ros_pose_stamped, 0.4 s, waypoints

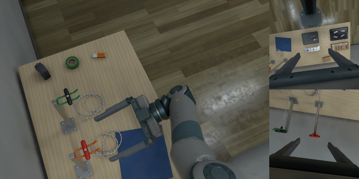R 615 -480 1094, 95 -1 -30, 1 100 0, 126. L 522 -6 1247, 0 0 -100, 0 100 0, 128. Camera 612 -237 1911, -16 -40 -90, -92 39 -1
right_pose: {position: {x: 0.6151, y: -0.4802, z: 1.0944}, orientation: {x: 0.003, y: 0.805, z: -0.003, w: 0.593}}
right_gripper: {position: 0.1256}
left_pose: {position: {x: 0.5224, y: -0.0060, z: 1.2475}, orientation: {x: 0.000, y: -1.000, z: -0.001, w: 0.002}}
left_gripper: {position: 0.1280}

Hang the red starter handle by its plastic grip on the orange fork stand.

right_pose: {position: {x: 0.5864, y: -0.4804, z: 1.1086}, orientation: {x: 0.002, y: 0.805, z: -0.001, w: 0.593}}
left_pose: {position: {x: 0.5222, y: -0.0063, z: 1.2475}, orientation: {x: 0.000, y: -1.000, z: -0.001, w: 0.001}}
